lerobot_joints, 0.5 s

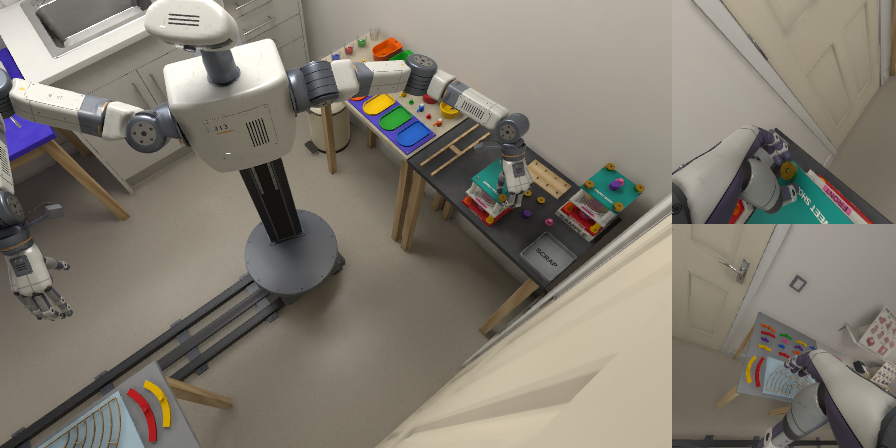R joints 41 123 -41 119 109 -46 8, 390 -487 405, 0 0 -100, 100 0 0, 96, tips 15 -12 123, 21 106 124, 4 106 125, -13 107 122, -28 104 102. L joints -31 66 38 75 90 -58 -37, 391 690 164, -1 0 -100, -100 3 1, 32, tips 15 -24 124, 24 -71 125, 6 -70 125, -10 -41 61, -22 -40 56. Torso joints 790. Base. Camera 891 60 1276, -46 9 -88, 30 95 -6
{"right_j1.pos": 41.2, "right_j2.pos": 122.8, "right_j3.pos": -40.5, "right_j4.pos": 119.3, "right_j5.pos": 108.9, "right_j6.pos": -46.3, "right_j7.pos": 8.2, "right_grip.pos": 100, "right_thumb_x.pos": 14.9, "right_thumb_y.pos": -12.0, "right_thumb_z.pos": 123.1, "right_index_x.pos": 21.1, "right_index_y.pos": 105.6, "right_index_z.pos": 124.2, "right_middle_x.pos": 3.9, "right_middle_y.pos": 106.3, "right_middle_z.pos": 125.3, "right_ring_x.pos": -12.6, "right_ring_y.pos": 106.7, "right_ring_z.pos": 121.6, "right_little_x.pos": -28.1, "right_little_y.pos": 104.4, "right_little_z.pos": 102.2, "left_j1.pos": -31.3, "left_j2.pos": 65.6, "left_j3.pos": 38.4, "left_j4.pos": 75.3, "left_j5.pos": 89.8, "left_j6.pos": -58.4, "left_j7.pos": -36.5, "left_grip.pos": 33, "left_thumb_x.pos": 14.9, "left_thumb_y.pos": -23.6, "left_thumb_z.pos": 124.1, "left_index_x.pos": 24.1, "left_index_y.pos": -70.6, "left_index_z.pos": 125.0, "left_middle_x.pos": 6.4, "left_middle_y.pos": -70.4, "left_middle_z.pos": 125.0, "left_ring_x.pos": -10.2, "left_ring_y.pos": -40.7, "left_ring_z.pos": 61.2, "left_little_x.pos": -21.6, "left_little_y.pos": -39.7, "left_little_z.pos": 55.6, "t1.pos": 789.6, "forward.pos": 0.0, "left.pos": 0.0, "turn_left.pos": 0.0}

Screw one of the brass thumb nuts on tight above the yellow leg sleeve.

{"right_j1.pos": 41.2, "right_j2.pos": 122.8, "right_j3.pos": -40.6, "right_j4.pos": 119.3, "right_j5.pos": 108.8, "right_j6.pos": -46.3, "right_j7.pos": 8.2, "right_grip.pos": 100, "right_thumb_x.pos": 14.9, "right_thumb_y.pos": -12.0, "right_thumb_z.pos": 123.1, "right_index_x.pos": 21.1, "right_index_y.pos": 105.6, "right_index_z.pos": 124.3, "right_middle_x.pos": 3.9, "right_middle_y.pos": 106.3, "right_middle_z.pos": 125.3, "right_ring_x.pos": -12.6, "right_ring_y.pos": 106.7, "right_ring_z.pos": 121.6, "right_little_x.pos": -28.2, "right_little_y.pos": 104.3, "right_little_z.pos": 102.2, "left_j1.pos": -21.6, "left_j2.pos": 54.7, "left_j3.pos": 36.2, "left_j4.pos": 93.6, "left_j5.pos": 36.9, "left_j6.pos": -70.2, "left_j7.pos": 35.8, "left_grip.pos": 34, "left_thumb_x.pos": 15.0, "left_thumb_y.pos": -23.3, "left_thumb_z.pos": 124.2, "left_index_x.pos": 24.1, "left_index_y.pos": -70.7, "left_index_z.pos": 124.9, "left_middle_x.pos": 6.4, "left_middle_y.pos": -71.0, "left_middle_z.pos": 125.0, "left_ring_x.pos": -10.2, "left_ring_y.pos": -41.0, "left_ring_z.pos": 65.3, "left_little_x.pos": -21.6, "left_little_y.pos": -39.5, "left_little_z.pos": 58.3, "t1.pos": 789.9, "forward.pos": 0.0, "left.pos": 0.0, "turn_left.pos": 0.0}
